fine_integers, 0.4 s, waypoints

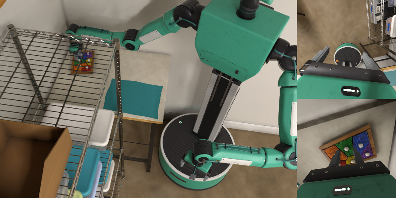R 244 -882 57, 0 0 -100, -92 -39 0, 42. L 542 124 166, 0 0 -100, 0 -100 0, 110. Base. Camera 1135 204 1416, -52 -31 -80, -57 82 5
24416,-88166,5682,-26196,17330,-27,4181,54188,12424,16569,-31405,-8,39,11000,0,0,0

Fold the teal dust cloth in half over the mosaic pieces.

24399,-88163,10036,-26186,17313,-52,4580,54168,12443,16583,-31418,-7,19,11000,1,-4,3
